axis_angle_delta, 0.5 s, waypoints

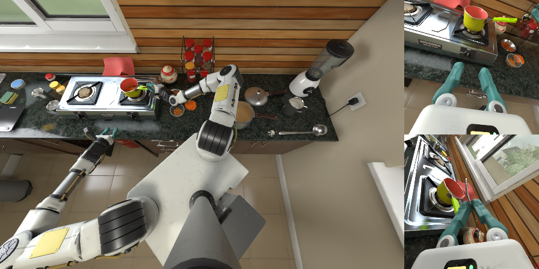R 584 -201 286, 97 26 -4, 14 -39 91, 1. L 533 111 235, 63 -63 -45, -70 -71 0, 29. Camera -17 -40 912, 26 -25 -93, -70 -71 0

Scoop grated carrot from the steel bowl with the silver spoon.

right position: -0.3 -3.5 -6.0; rotation: 0.91 0.41 0.09 18.0; gripper: 0.0
left position: 0.0 0.0 0.0
